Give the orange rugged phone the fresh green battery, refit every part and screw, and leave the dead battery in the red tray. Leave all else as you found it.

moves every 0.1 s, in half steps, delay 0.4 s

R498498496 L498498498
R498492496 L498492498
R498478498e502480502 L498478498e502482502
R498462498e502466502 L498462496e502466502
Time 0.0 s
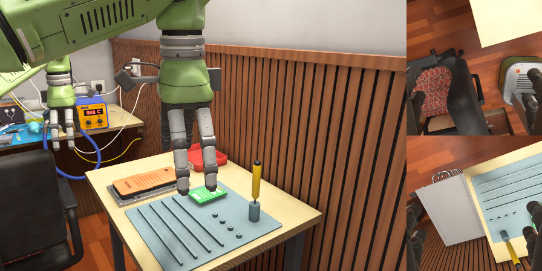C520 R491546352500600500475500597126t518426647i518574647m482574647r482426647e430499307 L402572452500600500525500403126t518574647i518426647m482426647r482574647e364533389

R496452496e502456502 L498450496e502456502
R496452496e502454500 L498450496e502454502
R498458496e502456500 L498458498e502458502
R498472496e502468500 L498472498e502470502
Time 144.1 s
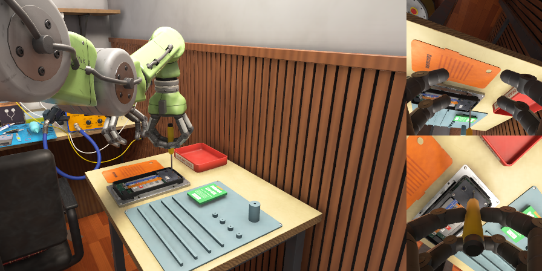C520 R476573433500600500597500474011t518486630i518513630m482506629r482494629e459518358 L443581466534590474561500579059t519538639i518462638m482462638r482538638e395517410

R496496516500616500500
R498496516500614500500
R502498516500614500500
R506498514500616500500
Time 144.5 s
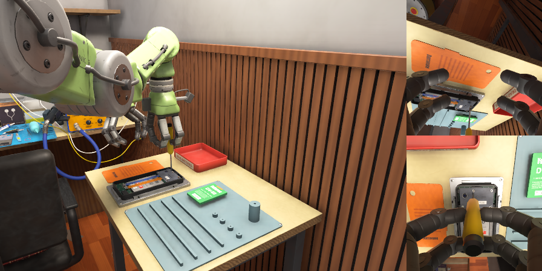C520 R473573435500600500545500411011t518486630i518513630m482506629r482494629e458518360 L443581466534590474561500579059t519538639i518462638m482462638r482538638e395517410

R510496512500616500500
R514496510500616498500
R518496506500616498500
R518498504502616500500
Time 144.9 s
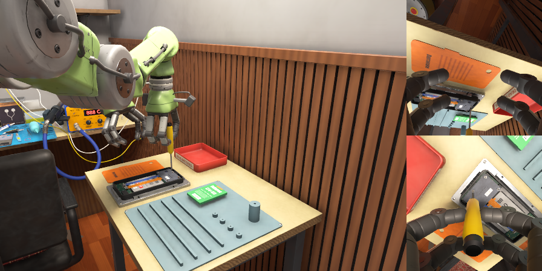C520 R472573439500600500463500407011t518486630i518513630m482506629r482494629e458516363 L443581466534590474561500579059t519538639i518462638m482462638r482538638e395517410

R518498500502616500500
R520496495500614500500
R520496491500614500500
R518498488500616500500
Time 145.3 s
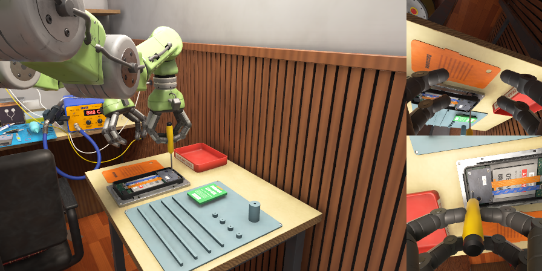C520 R475572442500600499406500466011t518486630i518513630m482506629r482494629e459513367 L443581466534590474561500579059t519538639i518462638m482462638r482538638e395517410

R514498484500616500500
R512496482500612500500
R508498482500594500500
R504498484500570500500
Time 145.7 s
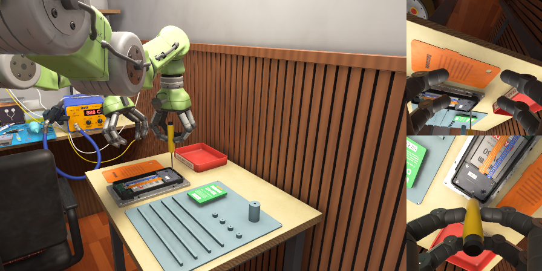C520 R479572442500600500412500548011t518486630i518513630m482506629r482494629e462512367 L443581466534590474561500579059t519538639i518462638m482462638r482538638e395517410

R500498488500540500500
hold
R500498496
hold
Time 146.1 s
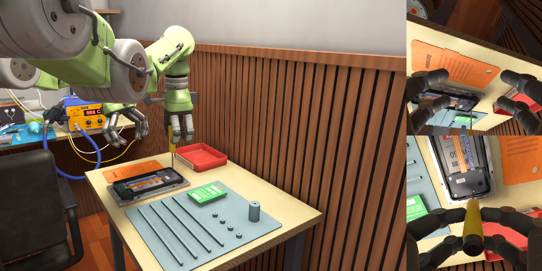C520 R482572440500600500472500596011t518486630i518513630m482506629r482494629e463515365 L443581466534590474561500579059t519538639i518462638m482462638r482538638e395517410

hold
hold
hold
R498500498
R498504498
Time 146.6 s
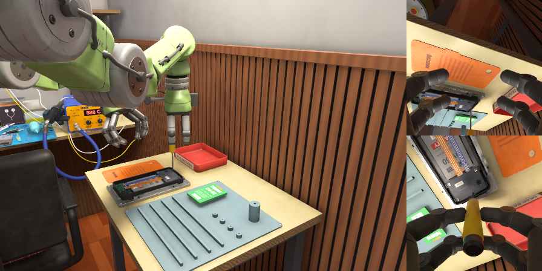C520 R482572439500600500490500599011t518486630i518513630m482506629r482494629e463516364 L443581466534590474561500579059t519538639i518462638m482462638r482538638e395517410

R498504496
R498504496
R500504496
R500504496
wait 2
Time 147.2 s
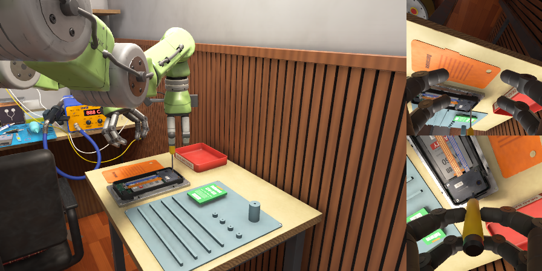C520 R482573439500600500490500599011t518486630i518513630m482506629r482494629e463516364 L443581466534590474561500579059t519538639i518462638m482462638r482538638e395517410

R496500500500474500500
R494500504500444500500
R492500508500416500500
R490500510500394500500
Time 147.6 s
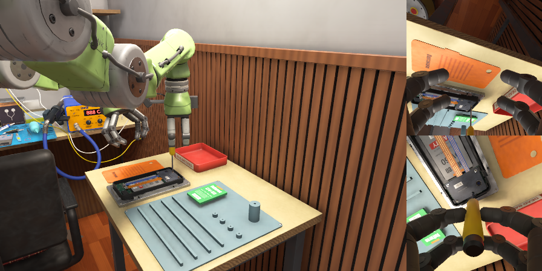C520 R482574439500600500490500599011t518486630i518513630m482506629r482494629e463516364 L443581466534590474561500579059t519538639i518462638m482462638r482538638e395517410

R486500510502384500500
R484500508502382500500
R482500502500382500500
R482500498500384500500
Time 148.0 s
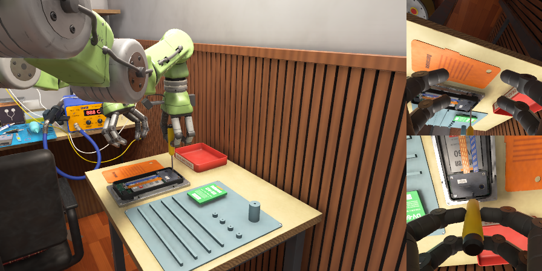C520 R481574441500600500446500584011t518486630i518513630m482506629r482494629e462515365 L443581466534590474561500579059t519538639i518462638m482462638r482538638e395517410

R480500495502382500500
R480500491502382500500
R484500486500382500500
R486500482500384500500e492518486
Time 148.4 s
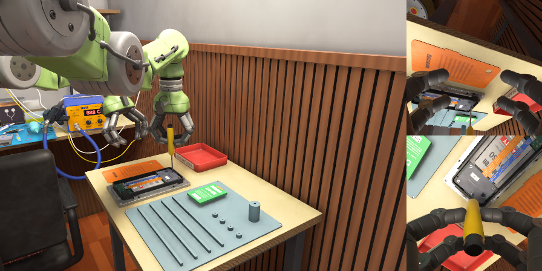C520 R478574442500600499401500514011t518486630i518513630m482506629r482494629e461512367 L443581466534590474561500579059t519538639i518462638m482462638r482538638e395517410

R488500482502382500500e494522486
R493500480500382500500e496518486
R497500478500382500500
R501500478500384500500
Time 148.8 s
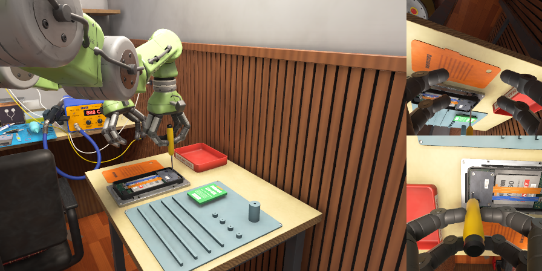C520 R474574441500600499425500433011t518486630i518513630m482506629r482494629e459514366 L443581466534590474561500579059t519538639i518462638m482462638r482538638e395517410

R505500478500384500500
R509500480500382500500
R512500482500382500500
R514500484500382502500
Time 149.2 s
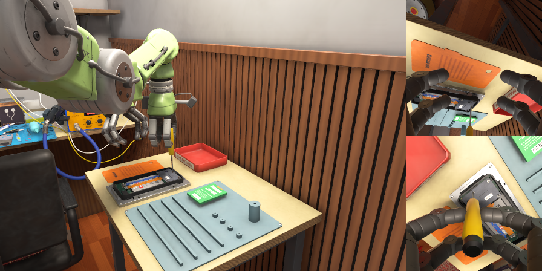C520 R473574437500600500502500400011t518486630i518513630m482506629r482494629e458518362 L443581466534590474561500579059t519538639i518462638m482462638r482538638e395517410

R516500488500382502500
R516500492500386500500
R514500494500404500500
R512500496500430500500
